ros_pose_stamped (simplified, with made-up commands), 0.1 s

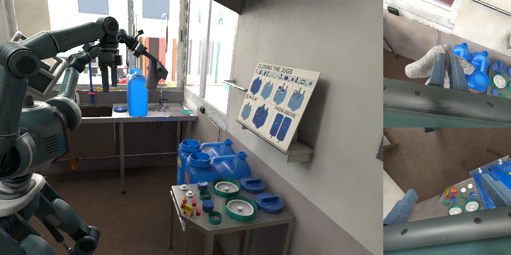R 352 -24 1316, 0 0 -100, 0 100 0, 110. L 459 520 1388, 77 33 -54, 39 -92 0, 10. Base. Camera 600 -972 1482, 7 95 -32, 100 -5 6
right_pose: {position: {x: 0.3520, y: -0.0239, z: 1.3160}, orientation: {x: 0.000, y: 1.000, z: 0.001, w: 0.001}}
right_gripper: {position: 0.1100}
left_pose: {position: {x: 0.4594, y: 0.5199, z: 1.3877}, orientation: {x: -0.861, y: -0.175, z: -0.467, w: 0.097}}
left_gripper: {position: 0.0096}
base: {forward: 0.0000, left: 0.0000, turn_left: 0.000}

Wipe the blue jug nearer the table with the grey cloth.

right_pose: {position: {x: 0.3518, y: -0.0237, z: 1.3160}, orientation: {x: 0.000, y: 1.000, z: 0.001, w: 0.000}}
left_pose: {position: {x: 0.4592, y: 0.5202, z: 1.3879}, orientation: {x: -0.861, y: -0.177, z: -0.467, w: 0.097}}
left_gripper: {position: 0.0051}
base: {forward: 0.0006, left: 0.0001, turn_left: 0.000}
